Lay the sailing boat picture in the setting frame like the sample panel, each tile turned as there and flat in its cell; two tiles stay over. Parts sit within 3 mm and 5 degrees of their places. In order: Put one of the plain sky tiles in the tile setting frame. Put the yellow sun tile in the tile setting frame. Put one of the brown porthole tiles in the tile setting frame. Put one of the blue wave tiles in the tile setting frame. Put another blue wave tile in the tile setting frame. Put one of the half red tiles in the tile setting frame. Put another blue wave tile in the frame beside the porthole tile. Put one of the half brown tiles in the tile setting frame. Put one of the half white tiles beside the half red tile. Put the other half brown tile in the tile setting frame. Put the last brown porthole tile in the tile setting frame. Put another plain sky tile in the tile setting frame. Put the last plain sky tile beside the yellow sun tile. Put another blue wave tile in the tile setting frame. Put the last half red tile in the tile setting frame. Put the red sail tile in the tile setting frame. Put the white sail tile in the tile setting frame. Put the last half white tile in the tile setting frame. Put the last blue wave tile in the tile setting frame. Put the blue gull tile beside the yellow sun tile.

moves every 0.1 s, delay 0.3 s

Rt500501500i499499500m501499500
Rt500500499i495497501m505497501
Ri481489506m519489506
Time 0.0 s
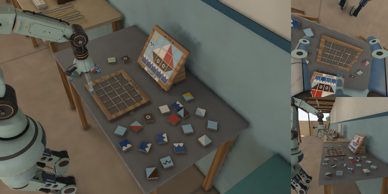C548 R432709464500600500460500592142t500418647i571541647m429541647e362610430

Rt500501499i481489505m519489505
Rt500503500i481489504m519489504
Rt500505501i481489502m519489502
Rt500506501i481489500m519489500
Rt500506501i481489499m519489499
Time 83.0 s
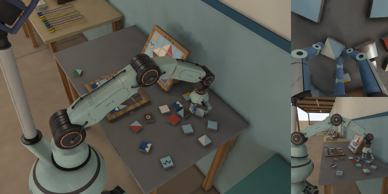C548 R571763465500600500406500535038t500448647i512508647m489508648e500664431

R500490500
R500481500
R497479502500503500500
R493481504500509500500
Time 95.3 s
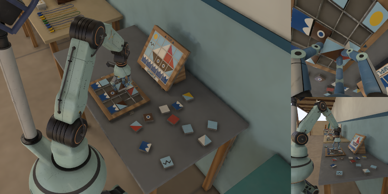C548 R468752502501600498583500556037t500447646i511507646m489507647e450629442

R487503506
R496502502
hold
hold
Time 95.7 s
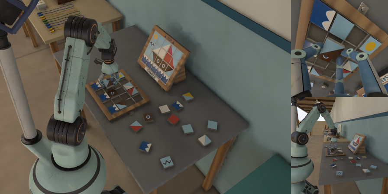C548 R453753508501600498584500554037t500447646i511507646m489507647e443631447

R501504499
R501508498
R501511499499500499500
R501513500
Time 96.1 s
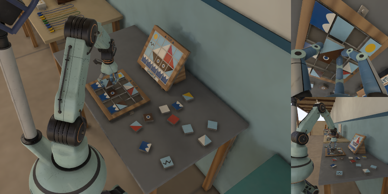C548 R453754508501600498584500554037t500447646i511507646m489507647e443631447

R500511500
R500508500
hold
hold
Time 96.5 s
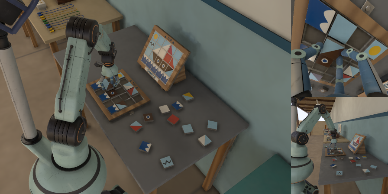C548 R453759508502600497584500554037t500447646i511507646m489507647e443633450

hold
Rt500489500i504502500m496502500
Rt500484499i507504500m493504500
Rt500480497i508505499m492505499
Rt500492499i503502500m496502500
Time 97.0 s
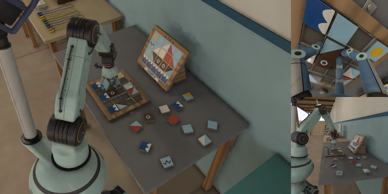C548 R453760508502600497584500554037t500447646i511507646m489506646e443634451

Rt500503501i499500501m501500501
Rt500508502
Ri498499501m503499500
Rm502499500
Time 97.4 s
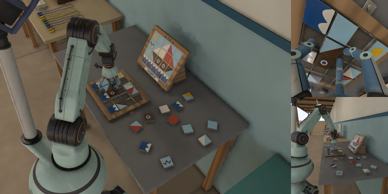C548 R453760508502600497584500554059t500428644i518510645m482510646e443634451

Ri499499500
hold
hold
R501489500
R502478501
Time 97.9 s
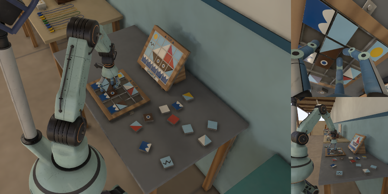C548 R453760508502600497584500554050t500436646i515509646m485509647e443634451

R504481498500501500500
R507491491500502500500
R518495481500504500500
R530496472500506500500
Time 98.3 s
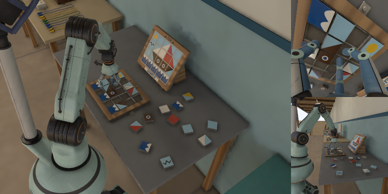C548 R454754508502600497584500554050t500436646i515509646m485509647e443632448

R539498465501507501500
R544499460501508500500
R546499458500508500500
R546500458500508500500
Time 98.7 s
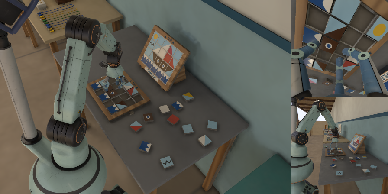C548 R464752498501600498588500548050t500436646i515509646m485509647e446628442

R545500459500508500500
R546500459500508499500
R546502458499509499500
R545503458499509499500
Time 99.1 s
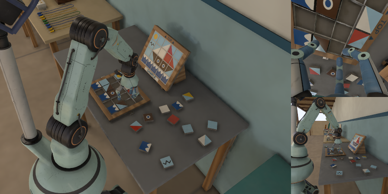C548 R484752480500600500593501537050t500436646i515509646m485509647e453624433

R541506463500507499500
R534509469500506499500
R523510480499504500500
R512509490499502500500
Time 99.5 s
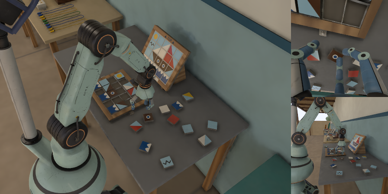C548 R504753461500600500597500525050t500436646i515509646m485509647e461624426

hold
hold
R500500500
hold
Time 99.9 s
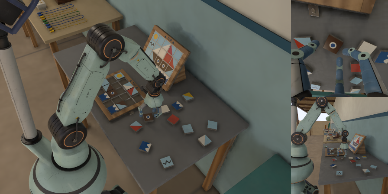C548 R512757454499600500598501520050t500436646i515509646m485509647e467626424

R500501500
R500504501
R501508501500500499500
R501512501
R500514501
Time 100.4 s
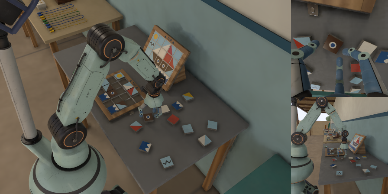C548 R512757454500600500598500520050t500436646i515509646m485509647e468627424

R500511501
R500508500
hold
hold
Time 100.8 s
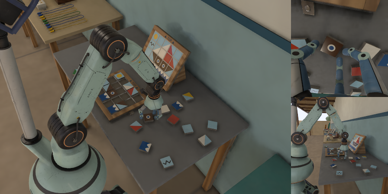C548 R513762454500600499598500520050t500436646i515509646m485509647e470629426

R500500500
hold
Rt500512500i497498500m503498500
hold
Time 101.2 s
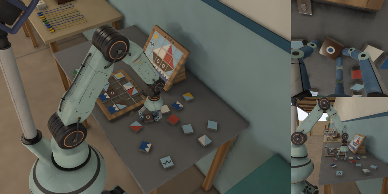C548 R513764454501600500598500520050t500436646i515509646m485509647e471630427

Rt500509500
Rt500504500
Rt500505500i497499500m502498499
Rt500507500i496498500m503498499
Rt500507500i496497499m504497498
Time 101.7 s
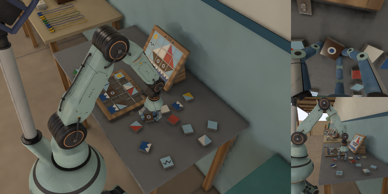C548 R513764454501600500598500520040t500446647i513508647m487508647e471630427

Rt500508500i496496499m504496498
Ri497495498m504495498
Ri498494497m504494497
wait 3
R500490500
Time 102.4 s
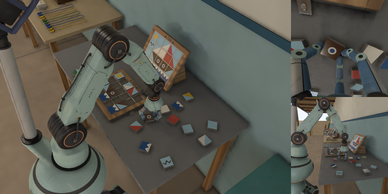C548 R513764454501600500598500520037t500447647i511507647m489507647e471630427

R500481500
R497479502
R493480505500499500500
R482483513500496500500
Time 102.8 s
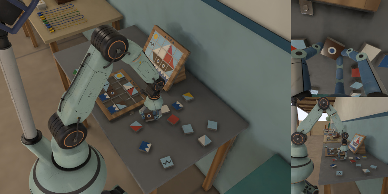C548 R513761454501600500598499520037t500447647i512507647m489507646e470629427

R472487520500493501500
R464492525500491501500
R460497528500491500500
R458499529500490500500
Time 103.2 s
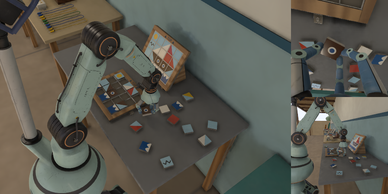C548 R507753458501600500597499524037t500447647i512507647m489507646e464625424

R458500529500490501500
R457501529500490501500
R458501529500490501500
R463502526500491501500
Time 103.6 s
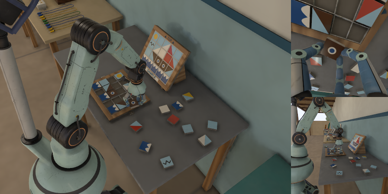C548 R489752470501600499593499538037t500447647i512507647m489507646e456622427

R468504522500493501500
R480504514501495501500
R490503507
R496502503
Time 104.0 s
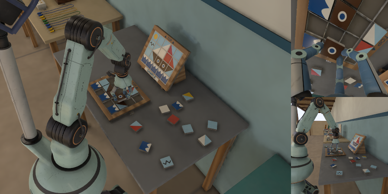C548 R472752482501600499586500551037t500447647i512507647m489507646e449623432

hold
R500500500
hold
hold
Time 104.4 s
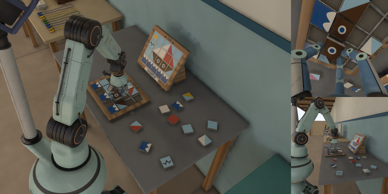C548 R467754485501600499585500553037t500447647i512507647m489507646e448624435

R501504499499499500500
R501508499
R500511500
R500512500
R500510500
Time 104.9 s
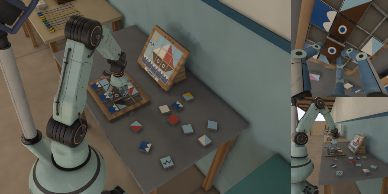C548 R468755485500600499584500554037t500447647i512507647m489507646e448624435

R500508500
R500504500
hold
Rt500501499i500501500m499500500
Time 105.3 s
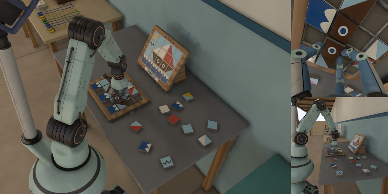C548 R468760485500600498584500554037t500447647i512507647m489507646e450627438

Rm498499500
Rt500489500i504503500m495502500
Rt500484499i507503500m493503500
Rt500484499i510504500m493504500
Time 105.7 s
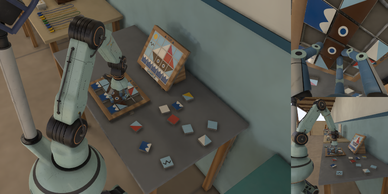C548 R468760485500600499584500554038t500446647i512507647m489507646e450627439

Rt500495500i503501500m498501500
Rt500503501i498499500m502499500
Rt500506501
hold
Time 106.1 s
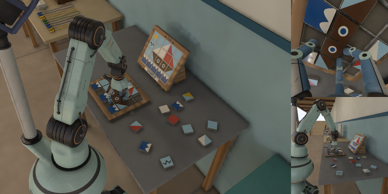C548 R468760485500600499584500554059t500430646i519511646m482510646e450627439

hold
Rt500501500
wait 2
R501488501
R503478501
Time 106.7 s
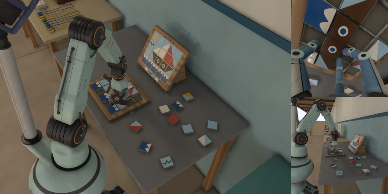C548 R468760485500600499584500554051t500436647i516509646m485509646e450627439

R505482498
R508490494500501500500
R521495487499503500500
R536497480500504500500
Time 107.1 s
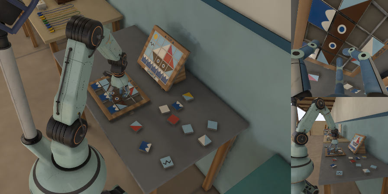C548 R468754485501600499584500554050t500436647i516509646m485509646e449625436

R548498475500505500500
R553499472500506499500
R555500472500506499500
R555500471499506499500
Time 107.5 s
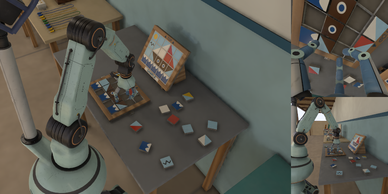C548 R480752479500600499587501550050t500436647i516509646m485509646e451623432

R555501471499506500500
R556501471500506499500
R555500471500506499500
R555500471499506499500
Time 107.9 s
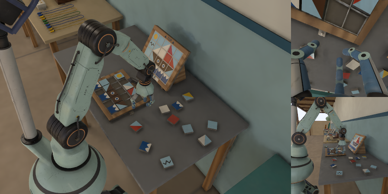C548 R504752466500600499591501542050t500436647i516509646m485509646e461625427

R556501471499506499500
R555501472500506499500
R555502471500506499500
R553504472499506499500
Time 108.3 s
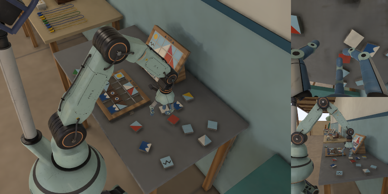C548 R529752453499600499594501533050t500436647i516509646m485509646e472629424

R549507475499505499500
R541509479500504499500
R526510486500503499500
R513509493500502499500
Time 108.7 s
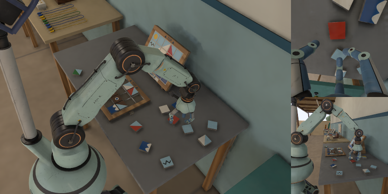C548 R553753441499600499597501525050t500436647i515509646m485509646e486637420

R505505498
hold
hold
R499504502
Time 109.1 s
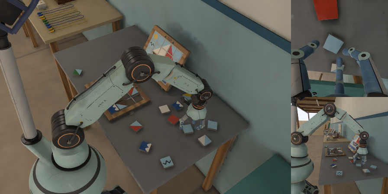C548 R563757435500600499598500521050t500436647i515509646m485509646e494645417

R499508503
R500511502
R501512501
R500511501
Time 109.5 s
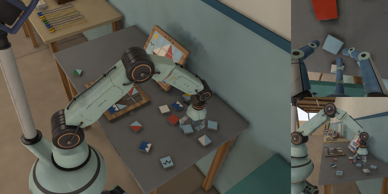C548 R563758436500600499598500521050t500436647i515509646m485509646e494645417

R499508500
R500504500
hold
hold
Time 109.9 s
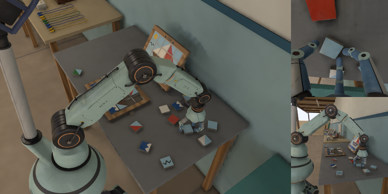C548 R563763436500600499598500521050t500436647i515509646m485509646e496648418

Rt500511500i496498500m504498500
hold
Rt500509500m503498500
Rt500504500
Rt500505500i499499500
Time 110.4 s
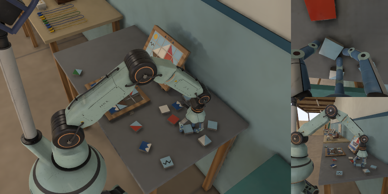C548 R563764436500600499598500521044t500442647i514508647m486508647e497649418

Rt500507499i499498500m502498500
Rt500508499i498497500m502497500
Rt500508499i498496499m503496499
R500500500i497495498m503495498
Ri497494498m503494498
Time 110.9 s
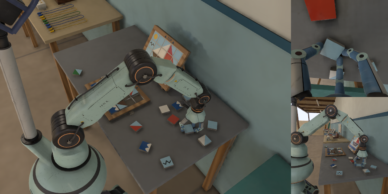C548 R563764436500600499598500521039t500447646i512508647m488508647e497648418

Rt500507500i497494497m503493497
hold
R500498500
R500490500
R499482501
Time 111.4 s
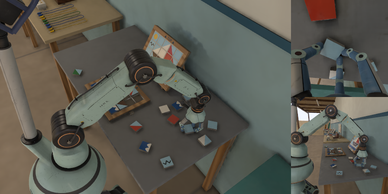C548 R563764436500600499598500521037t500447646i512507647m488507647e496648418

R497479503501499500500
R492481506
R482485514500497500500
R471488523499495500500
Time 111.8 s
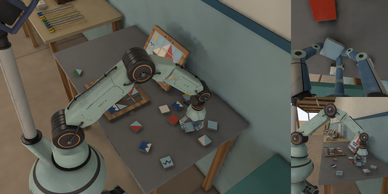C548 R563759436500600500598500521037t500447647i512506647m488506647e495646418

R462492531499494500500
R457497535500494501500
R457499534500494501500
R456499534500493500500
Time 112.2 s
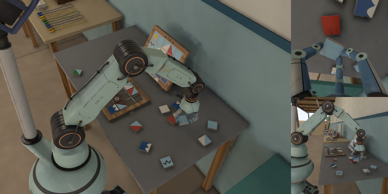C548 R553752444501600500596499526037t500447647i512506647m488506647e488640420

R457499535501493500500
R457500535501493501500
R456500535500493501500
R456500535500493500500
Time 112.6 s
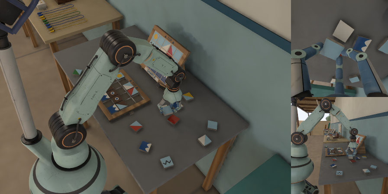C548 R533752460501600499593499536037t500447647i512506647m488506647e477633426

R456501536500493500500
R457501535500493501500
R462502530501494501500
R468503525501495501500
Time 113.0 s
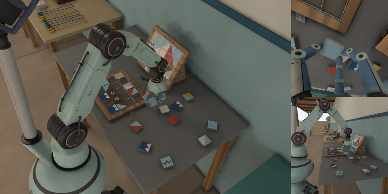C548 R514752475502600499589499546037t500447647i512506646m488506647e468630431

R479503517
R489503509500498501500
hold
hold
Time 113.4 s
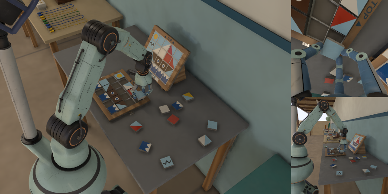C548 R498753488501600500585499553037t500447647i512506647m488506647e461630437

R500500500
hold
hold
R500503501500500499500
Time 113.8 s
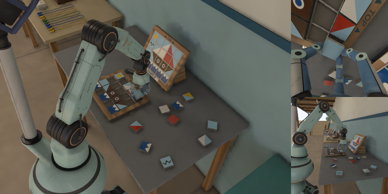C548 R496754489501600500584500554037t500447647i512506647m488506647e461631438

R500507501
R500510501
R500512500
R500510500
R500507500
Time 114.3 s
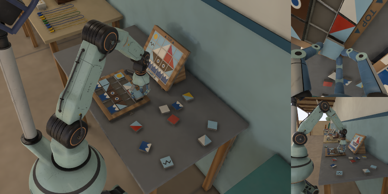C548 R496756489502600500584499554037t500447647i512506647m488506647e461632439

hold
hold
hold
R500500500t500484499i506503500m494503500
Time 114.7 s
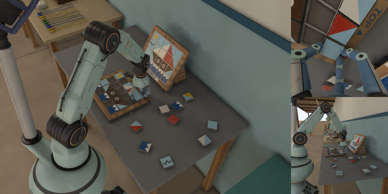C548 R497760489502600499584499554037t500447647i512506646m488506647e462634441

Rt500479497i508505499m492505499
Rt500475495
Rt500494499i503502500m497503500
Rt500507502i498499501m501499501
Rt500512503m503498501
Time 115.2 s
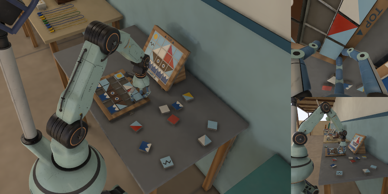C548 R497760489502600500584499554051t500434646i515508646m485508646e462634441

Rt500509502m503498500
Ri498499500
hold
Rm501500500
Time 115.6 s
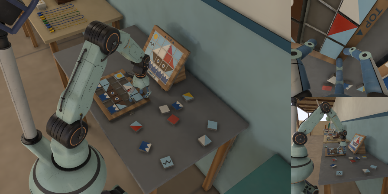C548 R497760489502600500584499554056t500432646i517509646m483510647e462634441

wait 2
R501488501
R503478501
R504481498499499499500
R508491495499498500500
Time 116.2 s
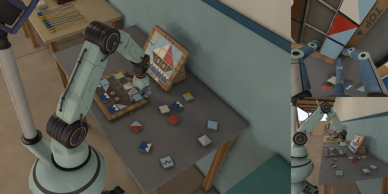C548 R497760489502600500584499554050t500436647i515508646m485509647e462634441

R522496490500495500500
R536497483500491500500
R546498478500489500500
R553499476500488500500
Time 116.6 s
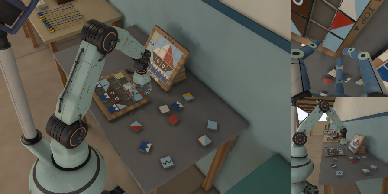C548 R499753489502600499583499555050t500436647i515508646m485509647e461631438

R554500476499488500500
R555500475499488500500
R555501475500488500500
R555501475500487499500
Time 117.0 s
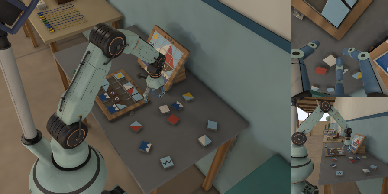C548 R518752480502600500573499568050t500436647i515508646m485509647e469633434

R554500475499487499500
R554500476499488500500
R555501476500488500500
R555501475500488499500
